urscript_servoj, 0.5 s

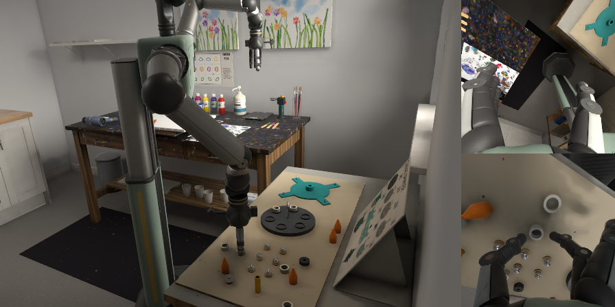R joints 69 86 -117 111 -43 -15 17, 282 -477 846, -1 4 -100, -1 100 4, 38, tips 0 -29 145, 23 102 129, 0 27 147, -23 103 129. L joints -8 134 17 114 -74 42 -140, 425 388 1311, 0 0 -100, 0 -100 0, 126, tips 0 76 145, 23 -74 147, 0 -74 147, -23 -74 147. Torso joints 877. Base. Camera 267 -1434 1491, 0 94 -33, 100 -2 -5
servoj([1.1993, 1.5067, -2.0472, 1.9301, -0.7588, -0.2645, 0.2982]) # right
rq_move(178) # right
set_thumb([0.000, -0.029, 0.145]) # right
set_index([0.023, 0.102, 0.129]) # right
set_middle([0.000, 0.027, 0.147]) # right
set_ring([-0.023, 0.103, 0.129]) # right
servoj([-0.1403, 2.3400, 0.2998, 1.9814, -1.2869, 0.7304, -2.4440]) # left
rq_move(0) # left
set_thumb([0.000, 0.076, 0.145]) # left
set_index([0.023, -0.074, 0.147]) # left
set_middle([0.000, -0.074, 0.147]) # left
set_ring([-0.023, -0.074, 0.147]) # left
set_torso([0.877])
set_base([0.000, 0.000, 0.0000])

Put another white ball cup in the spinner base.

servoj([1.1650, 1.4683, -2.0622, 1.8862, -0.7056, -0.2597, 0.2905]) # right
rq_move(197) # right
set_thumb([0.000, -0.025, 0.145]) # right
set_middle([0.000, 0.022, 0.147]) # right
set_base([0.000, 0.000, 0.0004])
